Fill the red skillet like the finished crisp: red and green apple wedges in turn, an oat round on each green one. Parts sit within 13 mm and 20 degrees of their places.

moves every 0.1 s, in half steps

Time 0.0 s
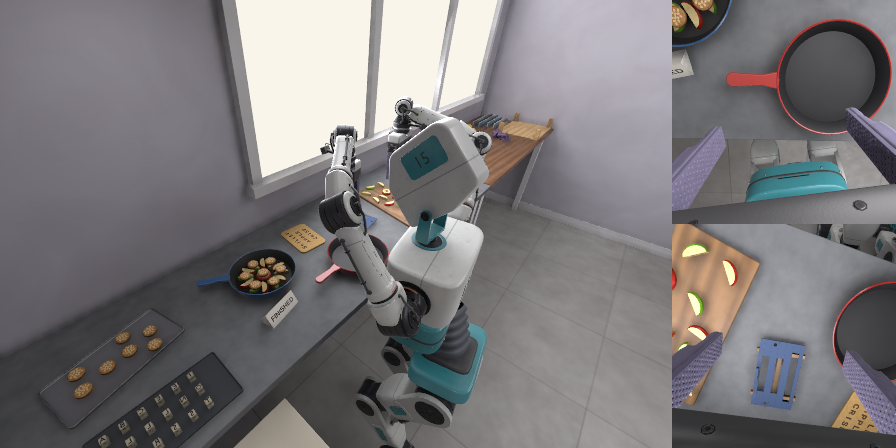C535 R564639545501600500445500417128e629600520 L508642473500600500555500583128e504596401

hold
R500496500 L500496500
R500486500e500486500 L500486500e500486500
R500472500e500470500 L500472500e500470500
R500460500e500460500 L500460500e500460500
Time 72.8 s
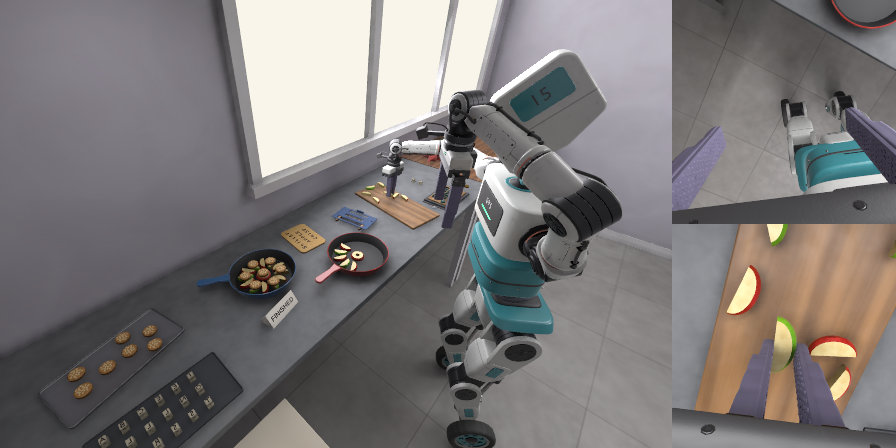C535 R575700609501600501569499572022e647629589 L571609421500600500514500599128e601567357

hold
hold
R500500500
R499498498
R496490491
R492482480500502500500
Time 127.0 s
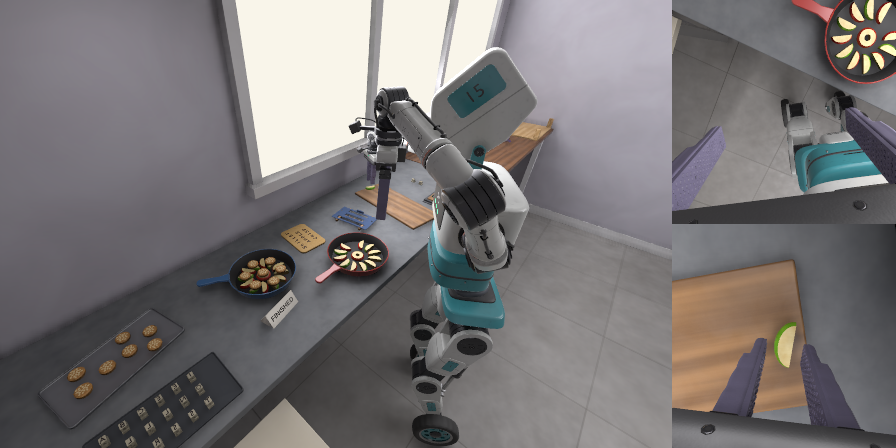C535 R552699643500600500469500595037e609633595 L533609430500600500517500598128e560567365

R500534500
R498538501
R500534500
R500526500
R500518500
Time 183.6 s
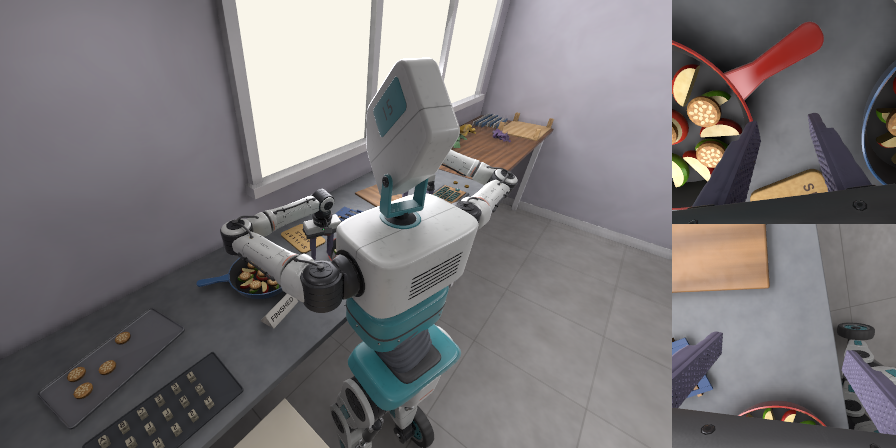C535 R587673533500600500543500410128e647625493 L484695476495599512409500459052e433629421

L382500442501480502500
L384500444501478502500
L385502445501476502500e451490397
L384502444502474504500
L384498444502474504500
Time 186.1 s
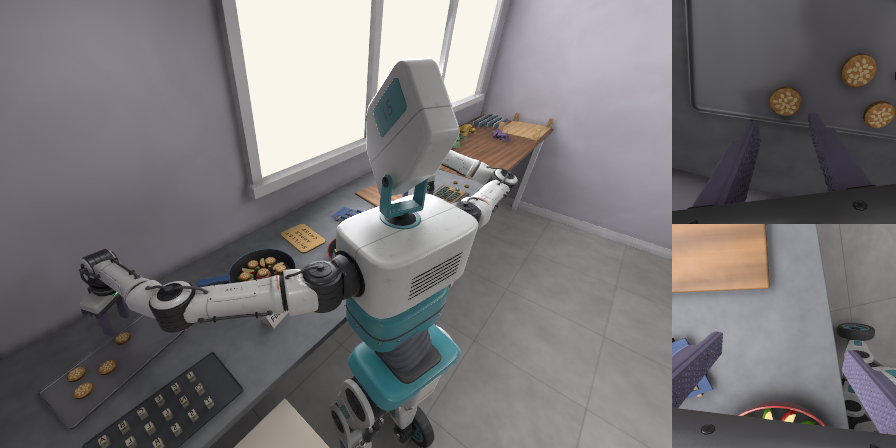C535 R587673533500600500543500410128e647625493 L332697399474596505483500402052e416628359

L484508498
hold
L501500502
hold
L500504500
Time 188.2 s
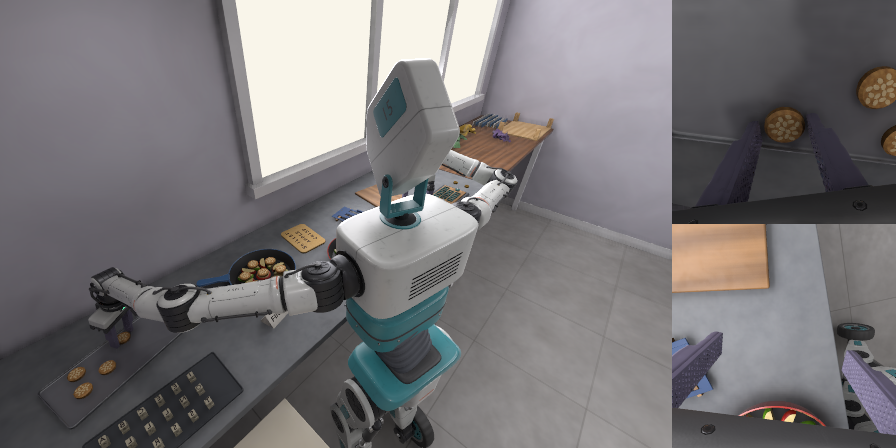C535 R587673533500600500543500410128e647625493 L331712399473596504483500401049e416634363

hold
L500500500500500500497
hold
L500500500500500500497
hold
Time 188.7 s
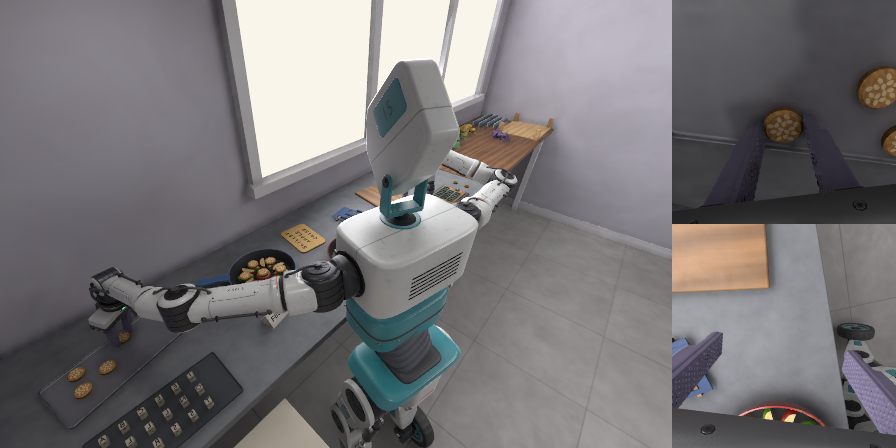C535 R587673533500600500543500410128e647625493 L331712399473596504483500401041e416634363

L500500500500500500497
hold
L500496500500500500497
L500488500500500500497
L500474500500500500497
L500460500500500500497
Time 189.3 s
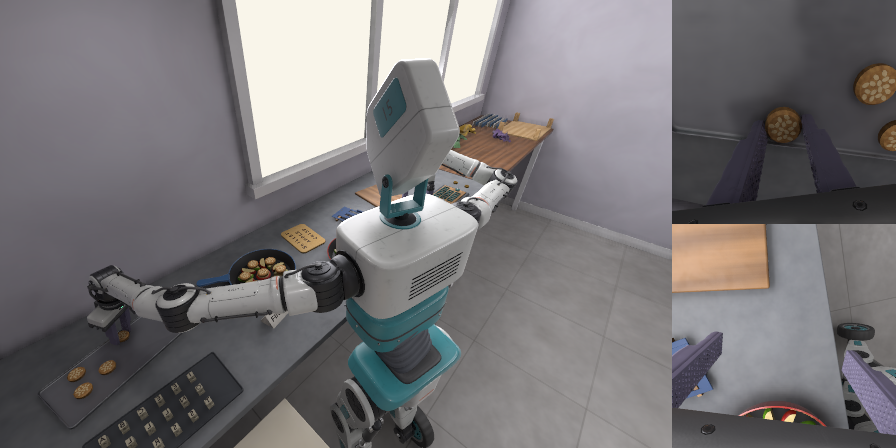C535 R587673533500600500543500410128e647625493 L331709399473596504483500401038e416633362

L500452500500500500497
L500452500500500500497
L500464500500500500497
hold
L500498500500500500497
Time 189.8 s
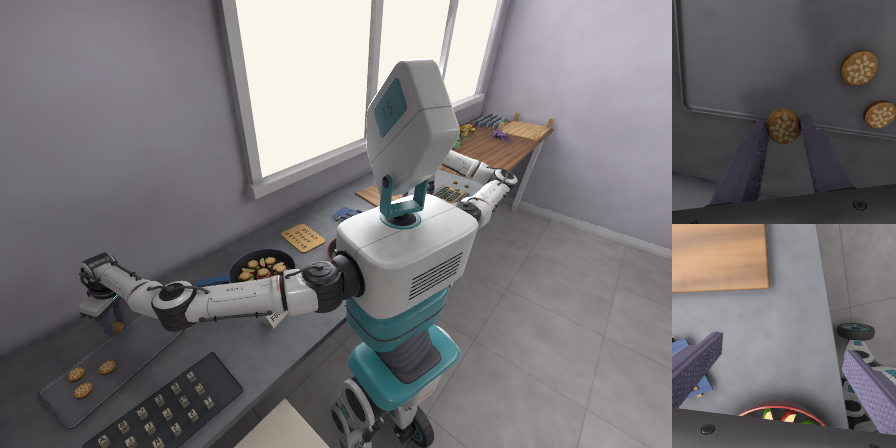C535 R587673533500600500543500410128e647625493 L331699399473596504483500401035e416630361

hold
L500500500500500500497
L503494503
L512486508500502500497
L532480519500504500500
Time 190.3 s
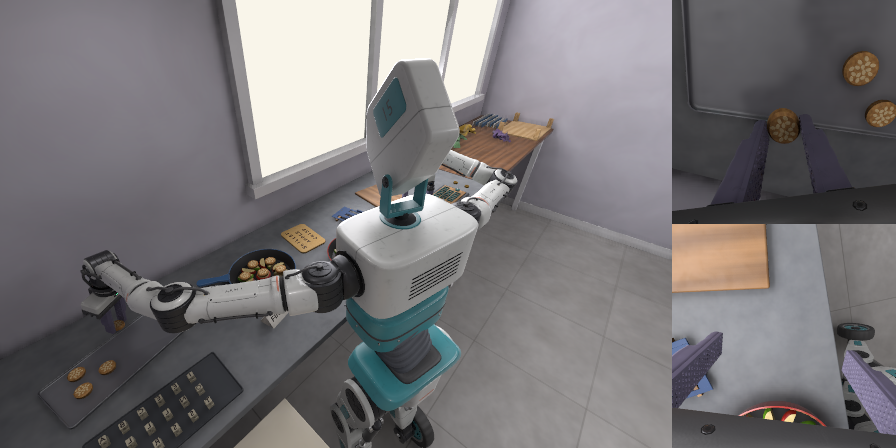C535 R586673533500600500543500410128e647625493 L333697400473596505482500402034e416629359

L557482533500504500500e505486459
L579488546500506500497e508486456
L598494555499508498500
L608498559499510498500
L612500562501512497500
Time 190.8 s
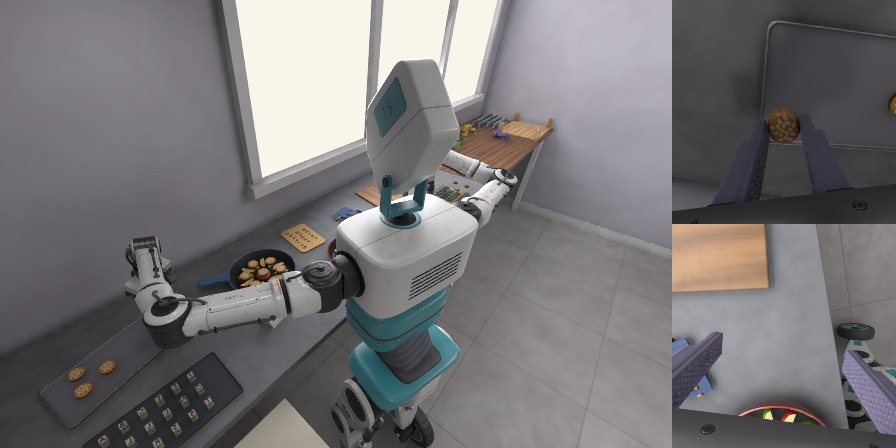C535 R587673533500600500543500410128e647625493 L358694415473596506475499403033e418627349

L613502560501514497500
L615502559499514498497
L617500558499516498500
L617500558501520497500
L616502556499520498500e493498525
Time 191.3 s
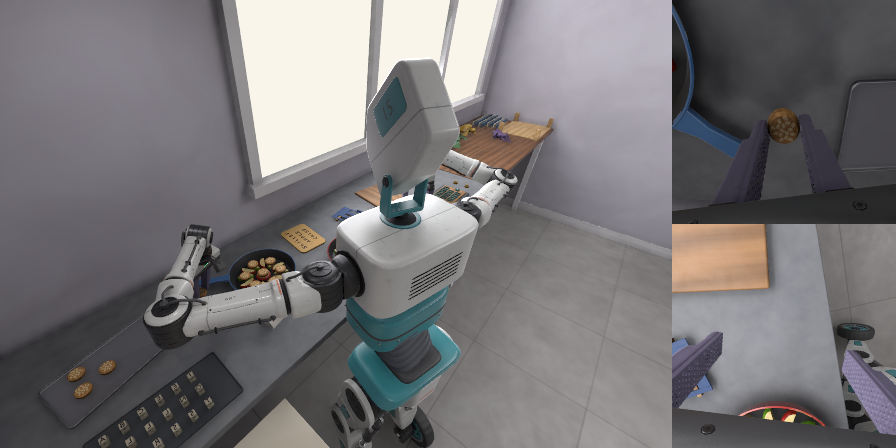C535 R587673533500600500543500410128e647625493 L390694431474596511460499409033e418628349

L616502556499520498500e490498534
L617500554499522498500e490496543
L618500551499522498500
L617500549502522499500
L617502548501522497500
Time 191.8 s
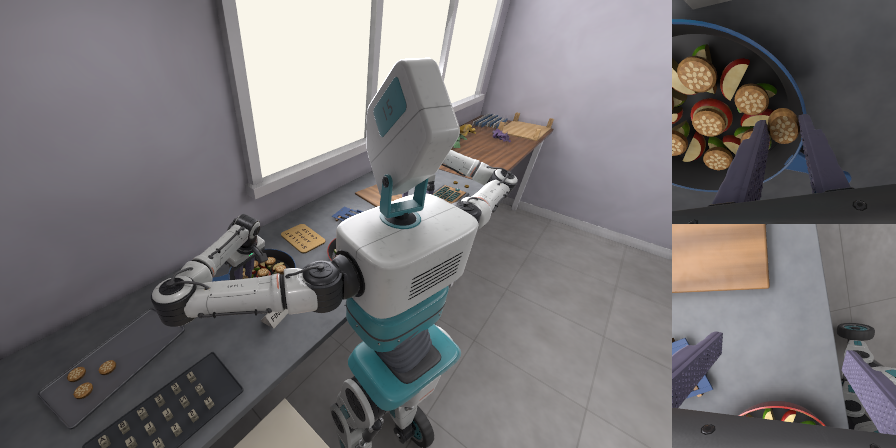C535 R587673533500600500543500410128e647625493 L423694446477596516442499419033e416627362

L619500549499522498500
L618500547500522500500
L620500544500522500500e508498594
L621500543499522498500
L621500543499522498500
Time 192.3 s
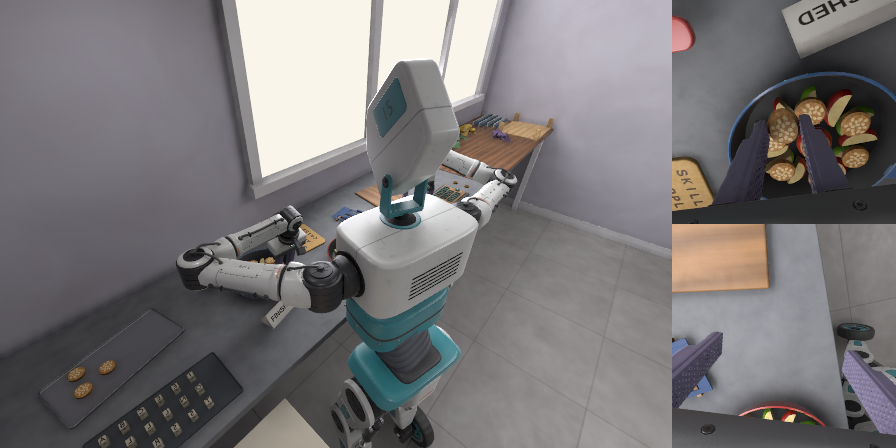C535 R587673533500600500543500410128e647625493 L456694459481596520426499433033e417628388

L621500542501520497500
L620500540501518497500
L621500537500518500500
L623500536500518500500
L624500534502514499500
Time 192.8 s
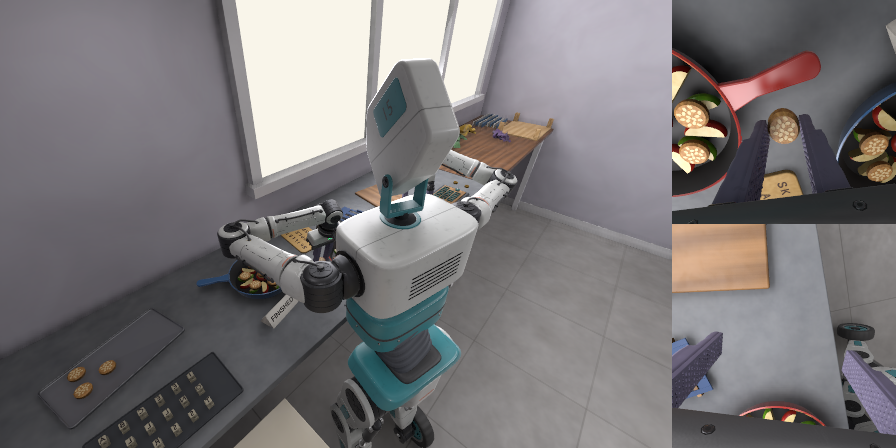C535 R587673533500600500543500410128e647625493 L490694471484596523415499447033e431630418

L623500532501512497500e582498585
L623502532501512497500
L620508529502510499500
L612516526500508500500
L591528521
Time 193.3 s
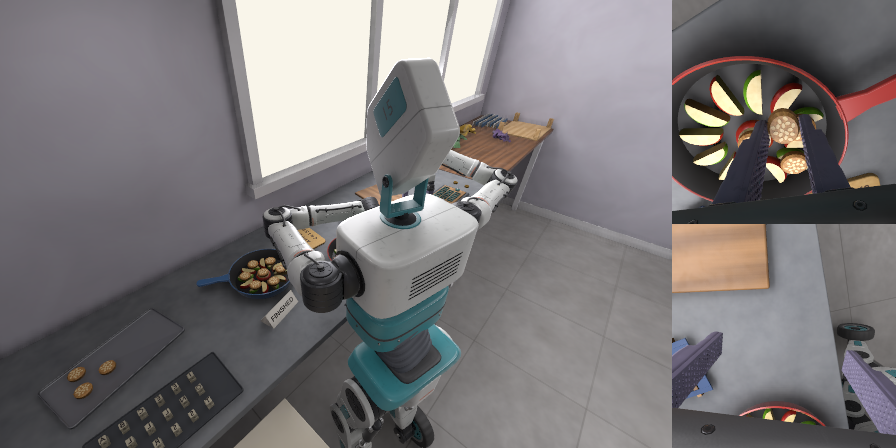C535 R587673533500600500543500410128e647625493 L522697479486596524411498454033e457631440

L559540513501504497500
L531542507
L512536504
L503528501
L500520500
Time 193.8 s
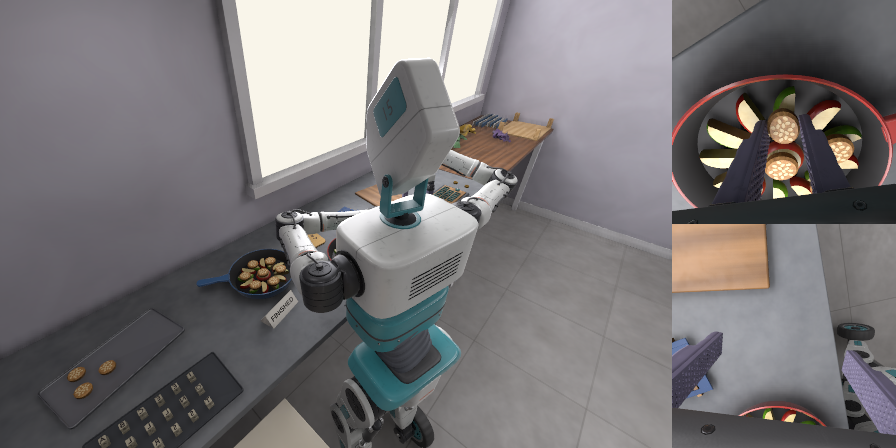C535 R587673533500600500543500410128e647625493 L529707480487596524411500455033e465636443

L498512501500500500514
hold
hold
hold
hold
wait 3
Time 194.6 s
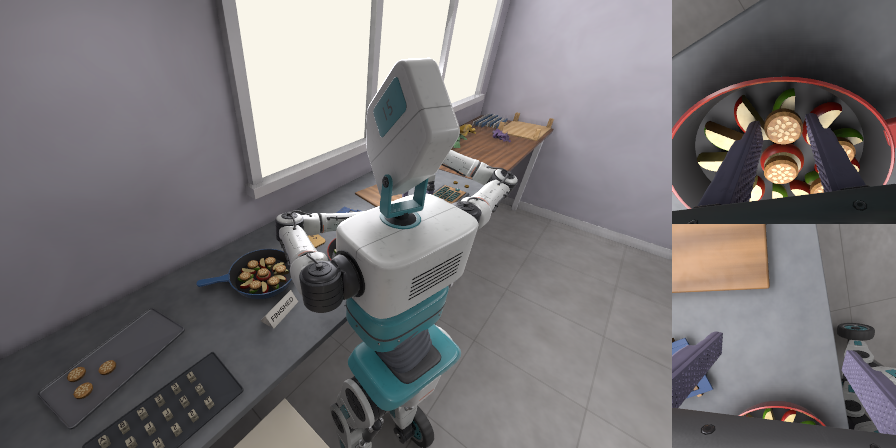C535 R587673533500600500543500410128e647625493 L529708481487596524411500455047e465637443

L500486500
L497470499
L488456496
L471450492500498500505
L441458487500496500500
